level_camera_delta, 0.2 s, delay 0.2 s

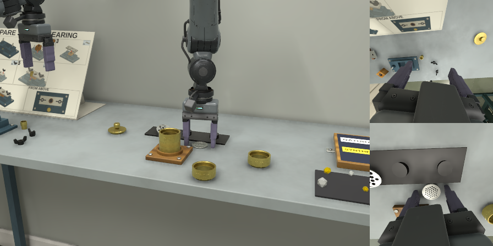R 45 402 995, 0 100 0, 99 0 -16, 65. L -443 213 1144, 0 100 0, 84 0 -55, 94. Base. Camera 415, 0 33 94, 100 -1 0

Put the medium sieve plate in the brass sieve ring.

R500500500500500500478 L500500500 B500500500
